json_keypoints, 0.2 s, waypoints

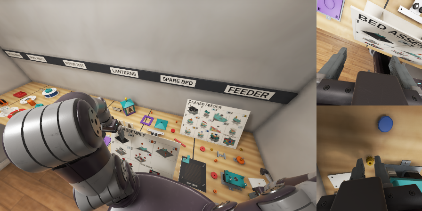R 244 -448 842, 0 0 -100, -26 97 0, 25. L 235 348 1072, 1 1 -100, 21 -98 -1, 94. Base. Camera 19 24 1584, 69 22 -69, 30 -95 0
{"right": {"points": [244.1, -447.4, 962.2, 250.1, -469.2, 842.3, 238.5, -426.1, 842.2]}, "left": {"points": [234.2, 346.9, 1192.1, 247.3, 292.2, 1071.7, 223.0, 403.5, 1072.4]}, "base": [0.0, 0.0, 0.000]}

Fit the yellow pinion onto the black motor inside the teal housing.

{"right": {"points": [245.3, -447.5, 949.4, 251.4, -469.4, 829.5, 239.8, -426.3, 829.3]}, "left": {"points": [234.3, 346.8, 1192.0, 247.4, 292.0, 1071.7, 223.0, 403.4, 1072.4]}, "base": [-0.1, 0.0, 0.000]}
